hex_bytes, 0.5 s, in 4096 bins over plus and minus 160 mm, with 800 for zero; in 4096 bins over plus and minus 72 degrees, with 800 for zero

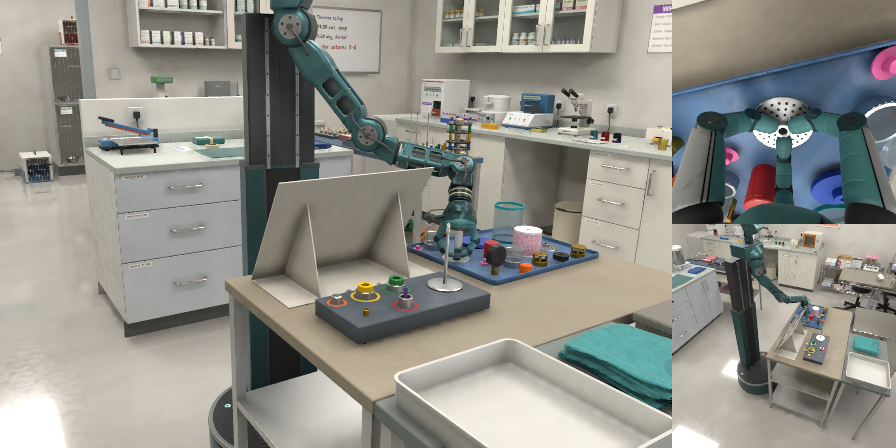R 328 503 1522, -1 100 0, 16 0 99, 13, tips 0 -16 136, 12 7 136, -13 7 136. Base. Camera 508, 0 26 97, 100 -1 0

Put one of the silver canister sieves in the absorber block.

8077FD574800800800FFF800800800800800800800800800800800800
